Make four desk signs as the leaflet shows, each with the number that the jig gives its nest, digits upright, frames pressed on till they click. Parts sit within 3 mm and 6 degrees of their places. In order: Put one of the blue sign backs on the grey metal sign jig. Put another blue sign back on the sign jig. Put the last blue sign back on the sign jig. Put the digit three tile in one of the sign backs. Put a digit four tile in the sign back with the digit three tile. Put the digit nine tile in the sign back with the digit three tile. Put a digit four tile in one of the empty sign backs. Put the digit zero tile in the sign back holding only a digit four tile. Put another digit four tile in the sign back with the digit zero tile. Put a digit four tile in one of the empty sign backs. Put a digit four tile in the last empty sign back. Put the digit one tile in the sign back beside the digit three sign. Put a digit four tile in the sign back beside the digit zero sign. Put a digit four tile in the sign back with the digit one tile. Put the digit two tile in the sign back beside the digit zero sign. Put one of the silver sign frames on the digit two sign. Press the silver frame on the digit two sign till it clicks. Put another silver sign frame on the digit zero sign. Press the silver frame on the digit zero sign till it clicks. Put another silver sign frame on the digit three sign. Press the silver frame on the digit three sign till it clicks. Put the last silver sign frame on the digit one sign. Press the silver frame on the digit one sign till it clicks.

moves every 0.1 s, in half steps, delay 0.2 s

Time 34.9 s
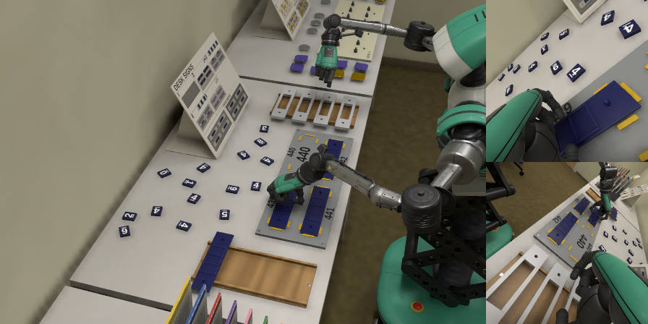C539 R577781723500600500479500402030t516516607i516577607m506544574r490540566l479539560e660746747 L531809588500600498596500470026t517481607i516426608m506455563r490457556l478459551e608749517

L500500500t499491497i501508497
L500498500t500497499i501503499
L500496500t500501500i500499500
L500492500
L500482500t499502500i499498500
L501472494t500501500m500501503r500501502l500501501
L504464472m500502507r500503504l501503503
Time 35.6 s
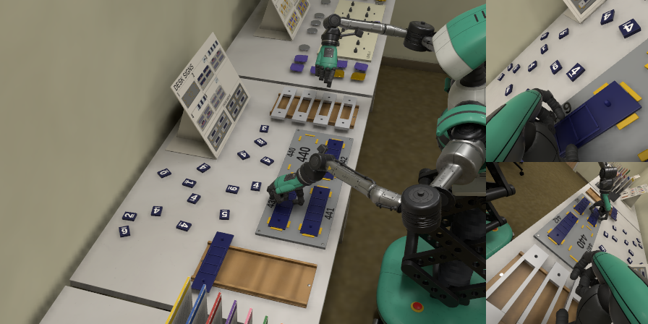C539 R577781723500600500479500402030t516516607i516577607m506544574r490540566l479539560e660746747 L531809588500600498596500470027t517481607i517426608m506455563r490457556l478459551e608749517

L508464445i500499500m500502507r500502506l500502505
L512474417m500500507r500501505
L514486400500502500500m500500505r500500504l501501503
L514496400l501500502
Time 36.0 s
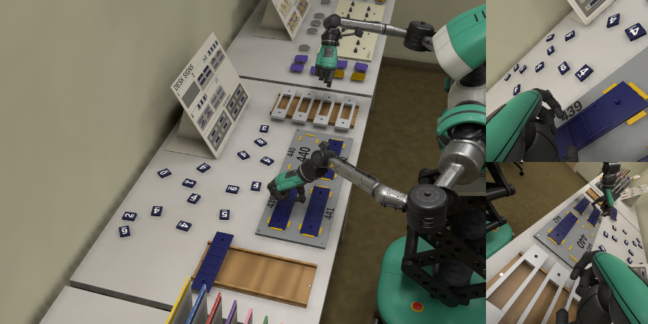C539 R577781723500600500479500402030t516516607i516577607m506544574r490540566l479539560e660746747 L532803583500600498596500470027t517482607i516424608m506457569r490460560l479461554e612747514

L512498413r500500502
L508500436r500500502l500500501
L506500456l500500502
L503500479
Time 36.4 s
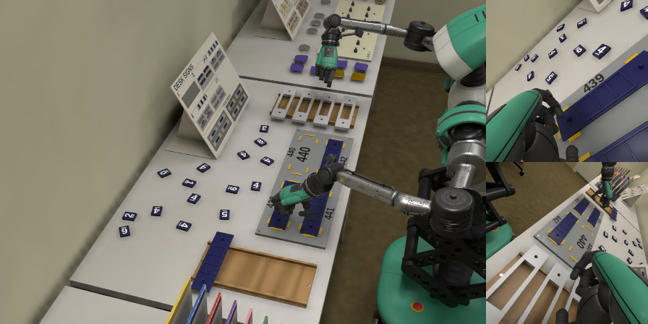C539 R577781722500600500479500402030t516516607i516577607m506544574r490540566l479539560e660746747 L534801564499600498595500469028t517482607i516423608m506457574r490460565l479461558e624743507

hold
hold
hold
B501501500
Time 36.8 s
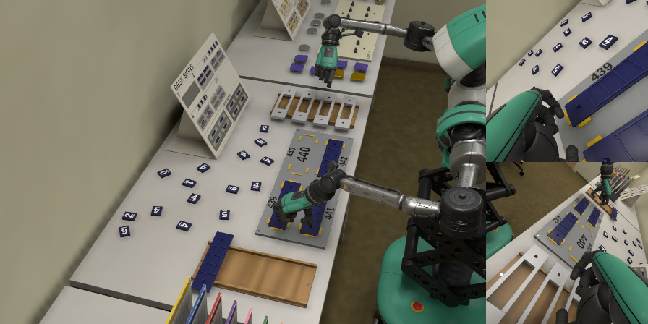C539 R577781723500600500479500402030t516516607i516577607m506544574r490540566l479539560e660746747 L535801558500600498595500469028t517482607i516423608m506457574r490460566l479461560e628742505

B506505500
L501500498 B512511501
B519517501
B525523502
B530527502
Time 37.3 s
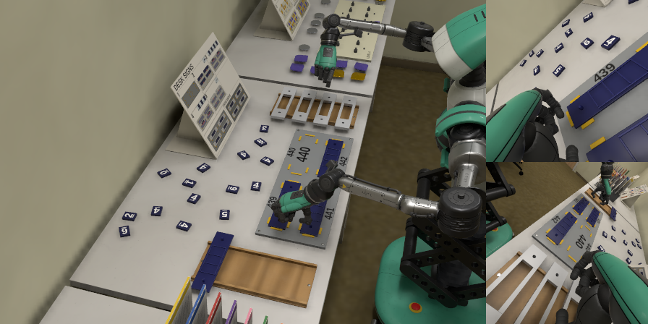C539 R575780722500600500479500402030t516516607i516577607m506544574r490540566l479539560e658746746 L533801557499600498595500469028t517482607i516423608m506457574r490460566l479461560e625742504

B534531503
B537534502
B540536502
B541537503
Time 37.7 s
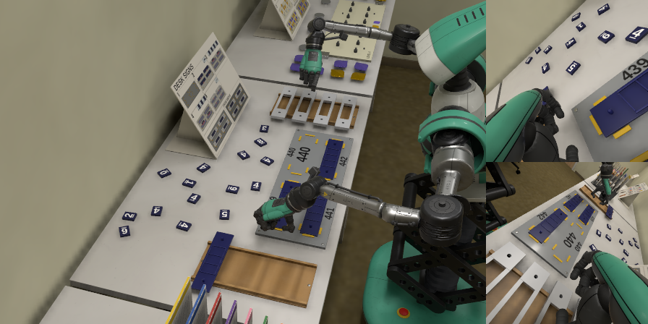C539 R560781714500600500480500402030t516516607i516577607m506544574r490540566l479539560e643746740 L519801550500600498595500470028t517482607i516423608m506457574r490460566l479461560e612742497

B541537503
B539536503
B536533502
B533529502
